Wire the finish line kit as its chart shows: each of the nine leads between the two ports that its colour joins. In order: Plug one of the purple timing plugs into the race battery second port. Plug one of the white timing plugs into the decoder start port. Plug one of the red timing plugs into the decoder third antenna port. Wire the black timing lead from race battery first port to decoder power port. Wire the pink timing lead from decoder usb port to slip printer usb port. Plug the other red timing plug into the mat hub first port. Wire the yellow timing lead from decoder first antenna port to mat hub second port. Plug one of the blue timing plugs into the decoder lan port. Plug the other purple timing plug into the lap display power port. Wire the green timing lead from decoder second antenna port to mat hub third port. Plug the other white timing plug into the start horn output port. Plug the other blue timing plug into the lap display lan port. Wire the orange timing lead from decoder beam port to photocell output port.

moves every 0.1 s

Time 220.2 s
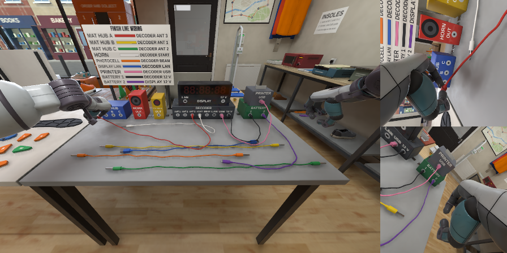C533 R626562359525596510500489599005t524540634i526576635m509554593e670534230 L381577394439573530461505408000t524456633i527428635m509444579e339531261 E500533

Re499500500 L499489500499519500500e491497479
L497490500499519500500t501486494i502513493
L496492501499519499500
L493494502499519499500
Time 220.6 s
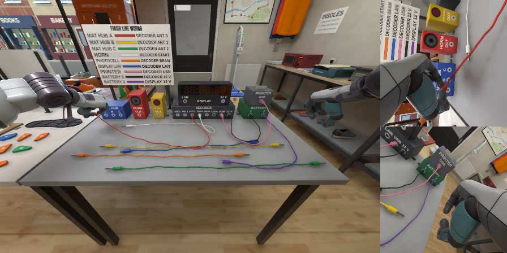C533 R626562359525596510500489599005t524540634i526576635m509554593e670534230 L380572395449573545437504422000t524456633i527428635m509444579e335531253 E500533

L492496503499519500500
L490497503499519500500
L490499504499519500500
L489500505499519499500
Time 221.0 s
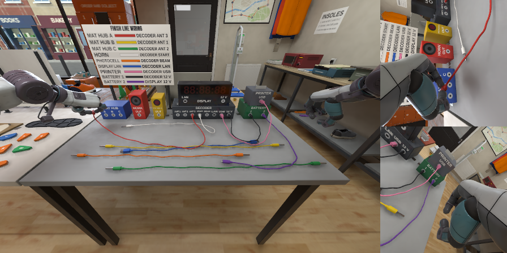C533 R626562359526596510500489599005t524540634i526576635m509554593e670534230 L377571397462573556418502442000t524455633i527428635m509444579e334532248 E500533

L488501506498519499500
L489502509499519500500
Re499500500 L490504511499519500500e504500512
L491505513499519500500
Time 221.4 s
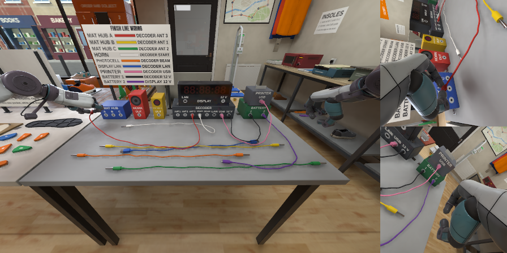C533 R626562359526596510500489599005t524540634i526576635m509554593e671534230 L373572400478574563406501467000t524455633i527428635m509444579e334532250 E500533

L493505515499519500500
L494508517499519501500
L495508520499518501500
L497508520499513500500
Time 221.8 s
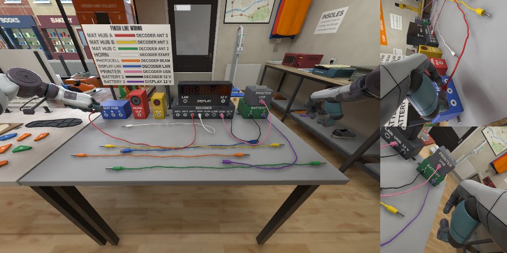C533 R625562359526596510500489599005t524540634i526576635m509554593e671534230 L371575408495575566400500493000t524455633i527428635m509444579e339535261 E500533

L499508517499508500500
L499505510t502488494i503512494
Lt501492496i501508496
Lt501494497i501506497
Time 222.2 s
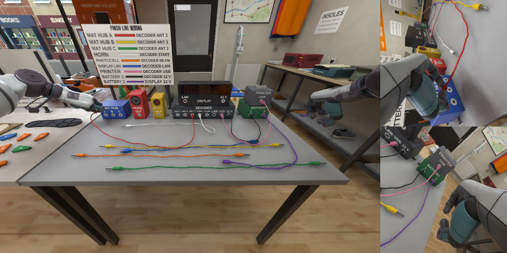C533 R625562359526596510500489599005t524540634i526576635m509554593e670534230 L371577412498575566400500497000t524456633i527428636m509444579e342536268 E500533

hold
hold
L499509500e499501498
L498518499e499503499
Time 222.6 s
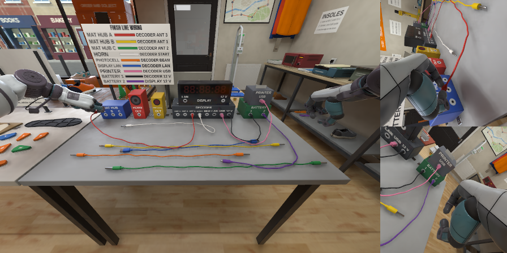C533 R625561358526596510500489599005t524540634i526576635m509554593e670533230 L371578411498575566400500497000t524456633i527428636m509444579e342535268 E500533

L497527500501501500500e500507501
L497528503
L497526507
L498517511
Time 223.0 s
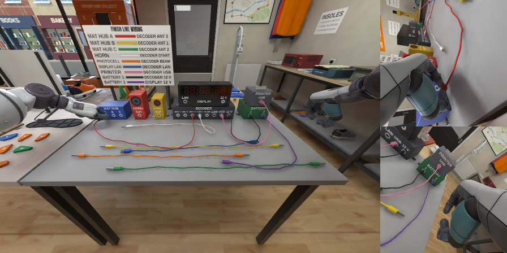C533 R626563359526596510501489599005t524540634i526576635m509554593e671534230 L370590414499575567400500498000t524456633i527428636m509444579e343540269 E500533

L500506511t501493496i501507496
L500502507i501507497
L500499506t501493497
L499499506
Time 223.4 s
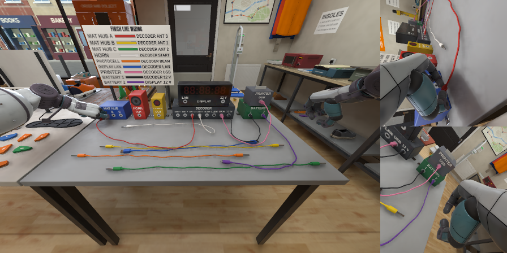C533 R626563359526596510501489599005t524540634i526576635m509554593e671534230 L370591417499575567400500498000t524456633i527428636m509444579e345541273 E500533

L500500507
L500501507
L500500505
Lt501492496i502508496
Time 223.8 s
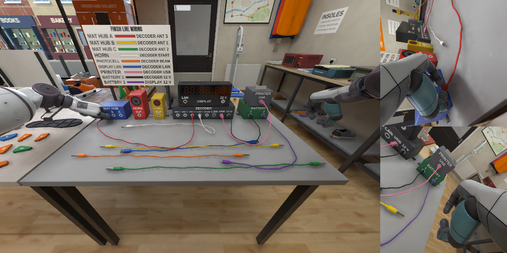C533 R625563359526596510501489599005t524540634i526576635m509554593e670534230 L370591419499575566400500498000t524456633i527428636m509444579e347542275 E500533

Lt501490495i502509495
Lt501489494i502511494
Lt500491496i501509496
L500501501t500497499i500503499
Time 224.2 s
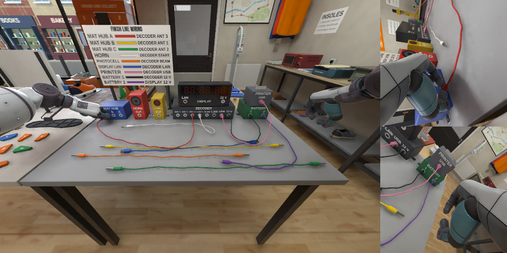C533 R625563359526596510500489599005t524540634i526576635m509554593e670534230 L370591419499575567400500498000t524456633i527428636m509444579e347542275 E500533

L500501500t500501500i501500500
L500502500i500499500
L500503500t500502500i500498500
L500504500
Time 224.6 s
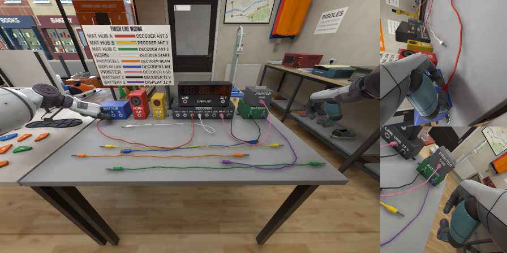C533 R626563359526596510501489599005t524540634i526576635m509554593e670534230 L370592419498575567400500498002t524457633i527426636m509444579e347542275 E500533

L499505500t500503500i500497500
Lt500503500i500497500
L500502500
Lt500501500
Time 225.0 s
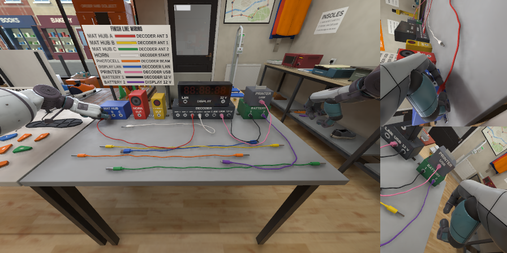C533 R626563359526596510501489599005t524540634i526576635m509554593e671534230 L370593419499575566400500498006t524460633i527423636m509444579e347542275 E500533

Lt500495500i500504500m499502514
Lt500494500i500505500
Li500505500
Lt500499499i500503498m500499503
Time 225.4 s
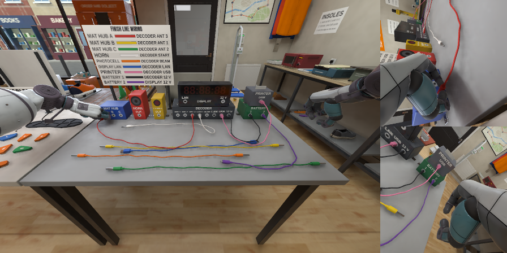C533 R626563359526596510501489599005t524540634i526576635m509554593e670534230 L370593419498575567400500498000t524456634i527426636m508446592e347543275 E500533

Lt501492495i502509494m500500498
Lt502486492i503515491m501500496
Lt502484491i503516491
Lt502484492m500500496
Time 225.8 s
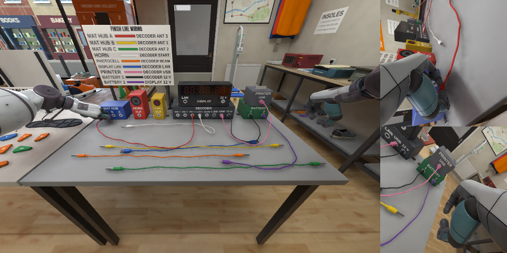C533 R626563359526596510501489599005t524540634i526576635m509554593e671534230 L370593419499575567400500498000t524455632i527427634m509446588e347543275 E500533

Lm500500496
L500499501m500500496
L500499502m500500496
L500500503
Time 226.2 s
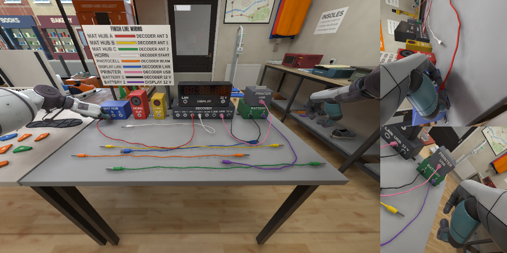C533 R626563359526596510501489599005t524540634i526576635m509554593e671534230 L370593419499575566400500498000t524455632i527427635m509446583e347543276 E500533

L500500504m500500496
L500499505
L499499505
Lm500499498
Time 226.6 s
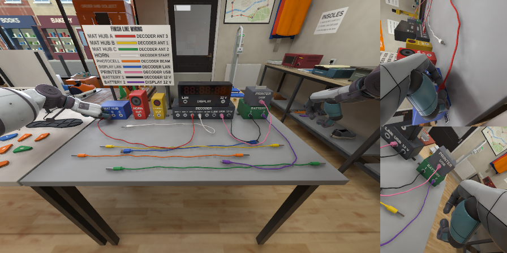C533 R626563359526596510501489599005t524540634i526576635m509554593e671534230 L370593421499575566400500498000t524455632i527427635m509446580e348543277 E500533

L500500502t501492497i502508497m500499499
Lt501500500i500501500m500500501
Lt500501500i500499500
hold
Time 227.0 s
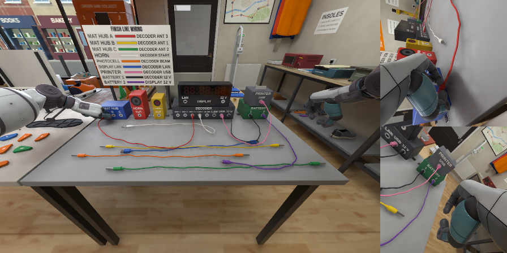C533 R625563359526596510500489599005t524540634i526576635m509554593e671534230 L370593421499575567400500498001t525457632i527426635m509445580e348543277 E500533

Lt500500499i500499499
Lt500501500
Lt500503500i500498500
Li499498500
hold
Lm500501503
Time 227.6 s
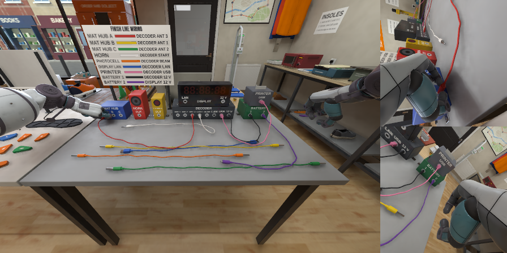C533 R626563359526596510500489599005t524540634i526576635m509554593e670534230 L370593421498575567400500498005t524459632i526423635m509446580e348543277 E500533

Lt500501501m500500507
L500500499t500501501m500500508
Lt500501501i500500501m500500508
Lm500500505
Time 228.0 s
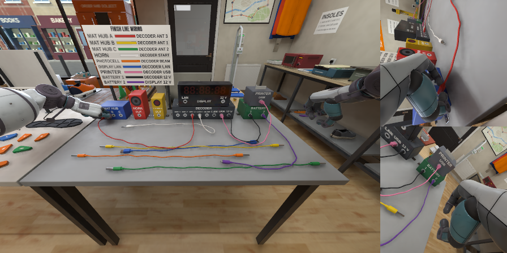C533 R626563359526596510500489599005t524540634i526576635m509554593e670534230 L370593421498575567400500498006t524461633i526423635m509446589e348543277 E500533

L500500497496500500500m500500503e501495501
L500500493489498498500e505488509
L500499491483496497500e509488512
L500498491481495497500m500499501e512489515
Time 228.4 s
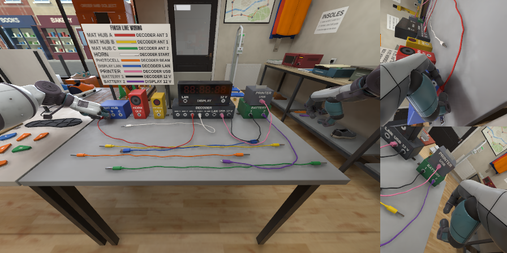C533 R625561359526596510500489599005t524540634i526576635m509554593e671534230 L370592418499583556400502495006t524461633i526423636m509446592e350538279 E500533

L500502492480495498500e516491521
L500500497480495498500e522491526
L500500500484496498500
hold
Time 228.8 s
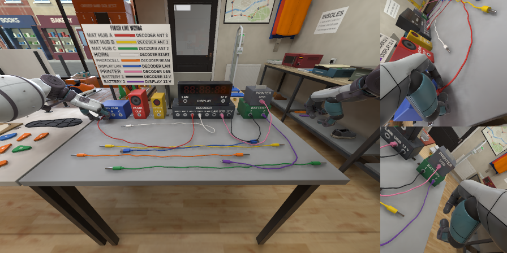C533 R625562359526596510501489599005t524540634i526576635m509554593e670534230 L370593415499594533401504488007t524461633i526423636m509445593e357536289 E500533

hold
hold
hold
L501500500t500496500i501504500
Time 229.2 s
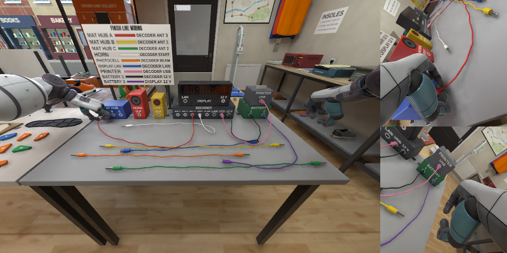C533 R626562359526596510500489599005t524540634i526576635m509554593e671534230 L370593415499595531401503487007t524461633i526423636m509445593e358535290 E500533

L502500501499499500500t500495500i501505500
Li501505500
Lt500497500i500505500
L499500500t500497500i500505500
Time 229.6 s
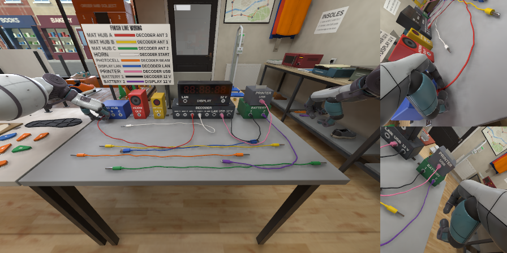C533 R625562359526596510501489599005t524540634i526576635m509554593e670534230 L370593415499595530401503486000t524456633i527429636m509445593e358535290 E500533

Lt500497500i500505500
L499500502t500501500i500501500
L499500503t501494497i502507496m500500498
L499500505t502487493i503514492m500501496
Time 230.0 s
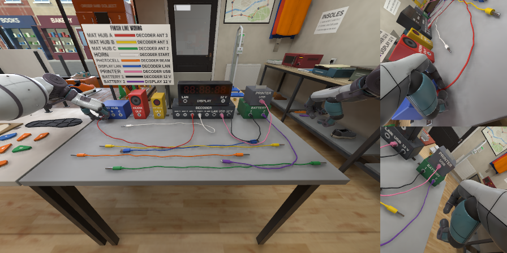C533 R626562359526596510501489599005t524540634i526576635m509554593e670534230 L370593415499595530401503486000t525455633i528432636m509445592e359535291 E500533

L500501507t502482490i503517489
L500501508m500500496
L499501509m500500496
L499501511t501484492m500500496
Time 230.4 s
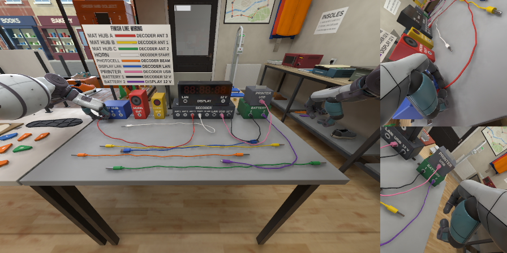C533 R625562359526596510501489599005t524540634i526576635m509554593e670534231 L370593417499595530401503486000t526453632i529433634m509446587e360536293 E500533

L499500514i502516491m500500496
L499501515m500500496
L499501515
L499500510m500500496
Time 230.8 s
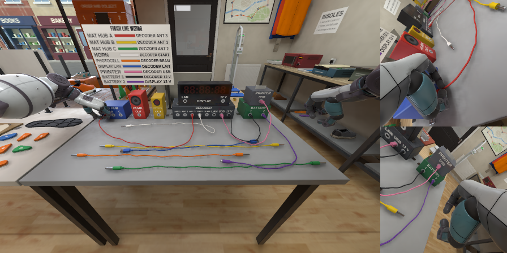C533 R625562359526596510501489599005t524540634i526576635m509554593e670534231 L370593419499595530401503487000t525453632i528433634m509446582e363537296 E500533

L499499509
L498500510
Lm500498499
L499500506
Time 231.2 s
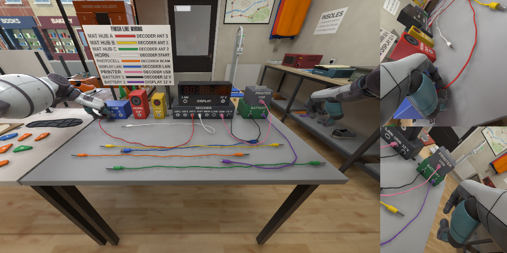C533 R625561359526596511501489599005t524540634i526576635m509554593e670534231 L370593420499595531401503487000t525453632i528433635m509445579e364537297 E500533

L499500503
L499500502
hold
hold
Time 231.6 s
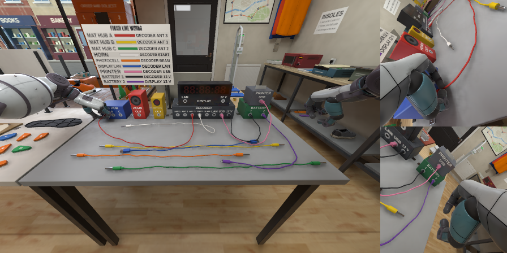C533 R626562359526596510500489599005t524540634i526576635m509554593e671534230 L370593419499595531401503487000t525453632i528433635m509444579e362537295 E500533

hold
L499500502t501489495i502510494m500501503
L499499501t500498499i500500498m500502509
L499498500t499504501i499493500m500500510
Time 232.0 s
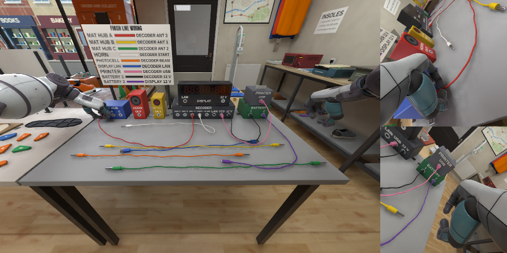C533 R625562359526596510500489599005t524540634i526576635m509554593e670534230 L370593419499595531401503486000t525454632i527432635m509445583e362537295 E500533

L500494500t500505501i499493500m500500508
L500489499t500503501i500496501m500500503e499492498
L500483499502500500500t500504501i499495501m500500503e496490495
L500479499505500500500t500504500m500500503e490491488
